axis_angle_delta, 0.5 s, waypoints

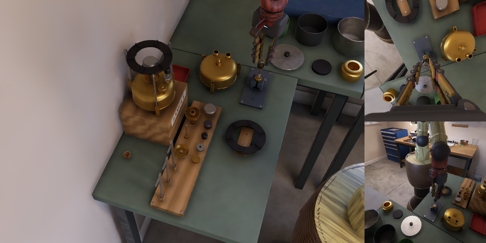R 575 -228 158, -1 0 -100, 99 13 -1, 24. Camera 83 616 1162, 41 -40 -82, -71 -70 -2

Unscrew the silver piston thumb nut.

position: 0.1 0.0 0.0; rotation: -0.01 -0.01 -1.00 64.2
